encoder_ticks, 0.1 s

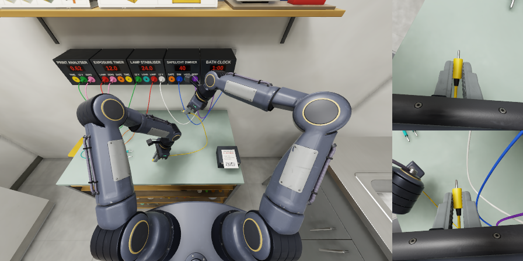R joints 0 40 39 78 -22 53 -34, 545 45 304, 18 54 -82, 94 -33 -1, 12. L joints -4 50 8 104 -57 72 166, 407 233 63, -20 53 -82, 94 35 0, 12. Torso joints 570. Base. Head 0 50. Camera 51 0 740, 64 0 -77, 0 -100 0
2052,2506,2490,2941,1802,2657,1664,12,2001,2618,2139,3230,1398,2867,3935,12,570,0,0,2048,2048,2616

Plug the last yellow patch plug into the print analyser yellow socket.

2048,2475,2472,2972,1803,2634,1718,0,1981,2568,2154,3252,1368,2880,3853,0,570,0,0,2048,2048,2616
